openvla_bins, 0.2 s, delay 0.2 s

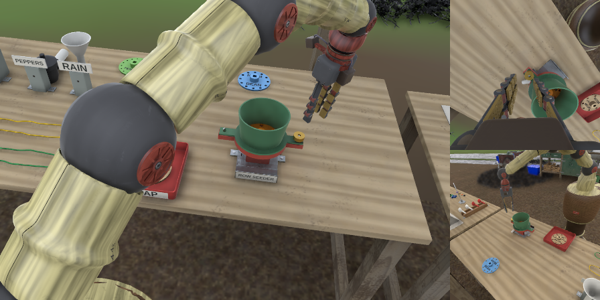R 235 -100 1012, -12 64 76, -76 43 -48, 38. Camera 829, 5 -71 -71

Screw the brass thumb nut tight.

136 116 114 123 124 118 151
